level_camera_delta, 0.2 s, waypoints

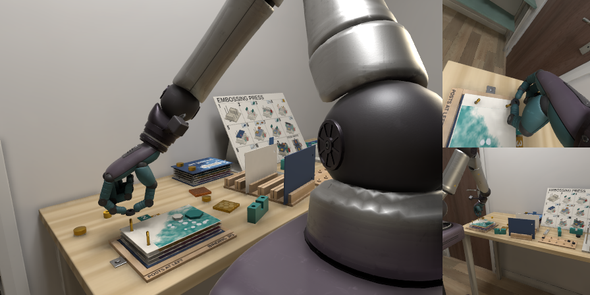R -181 232 500, 1 100 -5, -94 -1 -35, 4, tips 18 32 107, 18 59 108, 6 44 68, -10 41 61, -21 40 55. Base. Camera 298, -1 21 98, 100 3 0

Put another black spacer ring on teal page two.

R500528500499500499496t500503498i500496498m500500501r500500501l500500500
